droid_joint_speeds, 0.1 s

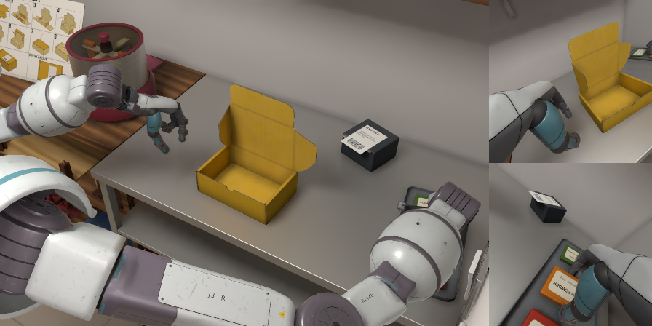R joints 72 55 -44 62 79 -52 -22, 848 -578 24, 0 1 -100, 96 27 0, 70, tips 21 11 153, 30 101 154, 6 101 154. L joints 58 41 -40 129 34 -85 58, 629 82 139, 2 -24 -97, -100 6 -4, 22, tips 22 -29 153, 22 -88 155, 8 -54 93. Torso joints 474. Base. Camera -144 -808 1085, 58 48 -66, 63 -78 -2

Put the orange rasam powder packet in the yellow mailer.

[0.05, 0.02, 0.01, 0.03, -0.01, -0.06, 0.03, 0.53, 0.000, 0.000, 0.000, 0.000, 0.000, 0.000, 0.000, 0.000, 0.000, 0.00, 0.00, 0.00, 0.01, 0.00, 0.00, 0.00, 0.82, 0.000, 0.000, 0.000, 0.000, 0.000, 0.000, 0.000, 0.000, 0.000, 0.000, 0.000, 0.000, 0.00]
